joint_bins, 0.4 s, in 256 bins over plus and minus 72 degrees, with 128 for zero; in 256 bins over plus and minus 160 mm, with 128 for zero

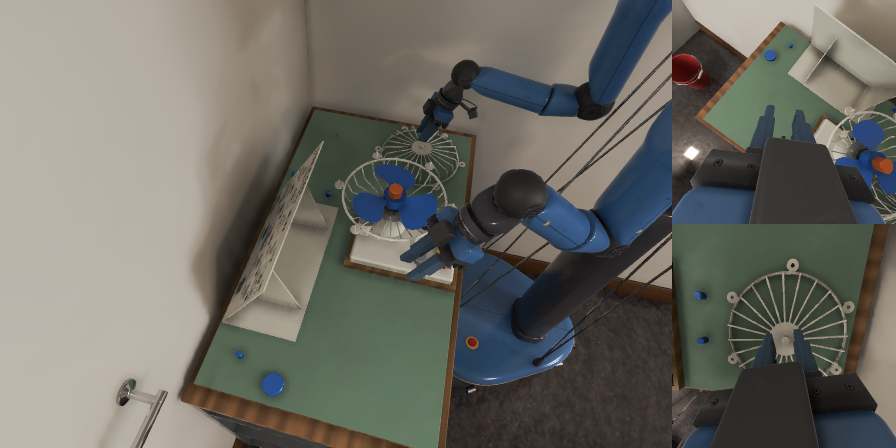R joints 4 -12 109 6 -78 -19, 435 -213 922, 33 9 -94, 26 -97 0, 28. L joints 27 -10 144 0 -93 0, 410 385 1147, 57 29 -77, 45 -89 0, 28. Torso joints 827. Base. Camera 453 770 1806, 14 -55 -82, -97 -26 0

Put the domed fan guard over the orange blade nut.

128 128 117 128 139 127 75 128 128 128 128 128 128 75 128 128 128 128
